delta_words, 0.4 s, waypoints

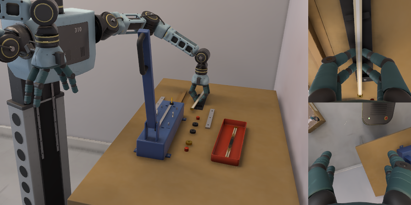R -269 336 855, 0 100 0, 57 0 82, 112, tips 19 -66 131, 19 66 131, -19 66 131, -19 -66 131. L 245 618 1561, 0 100 0, 92 -1 -39, 6, tips 19 10 131, 19 -13 131, -19 -12 130, -19 11 130. Base. Camera 640, 1 38 92, 100 -3 0

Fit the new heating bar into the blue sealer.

R right 0 L left 4 up 79 near 9 close 6t500490496i500516493m500514493r500486494
